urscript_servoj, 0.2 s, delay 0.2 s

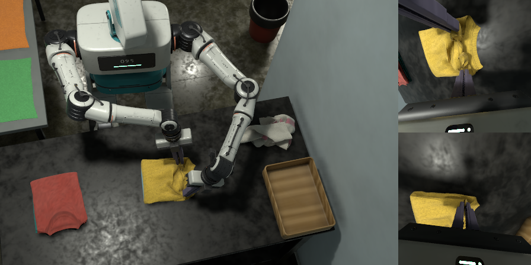R joints 104 -11 -104 77 -85 67 -91, 447 166 38, 21 16 -96, 0 99 16, 6. L joints 91 37 -94 67 114 -76 -154, 578 179 37, -1 -41 -91, 0 91 -41, 3. Torso joints 197. Base. Camera 1182 7 1882, -41 12 -90, 13 99 7
servoj([1.8127, -0.1858, -1.8219, 1.3493, -1.4791, 1.1679, -1.5899]) # right
rq_move(243) # right
servoj([1.5944, 0.6514, -1.6450, 1.1649, 1.9894, -1.3303, -2.6910]) # left
rq_move(250) # left
set_torso([0.197])
set_base([0.000, 0.000, 0.0000])

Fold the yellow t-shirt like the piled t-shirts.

servoj([1.8136, -0.1972, -1.8181, 1.3292, -1.4661, 1.1832, -1.6033]) # right
rq_move(225) # right
servoj([1.5975, 0.6555, -1.6451, 1.1729, 1.9864, -1.3274, -2.6784]) # left
rq_move(230) # left
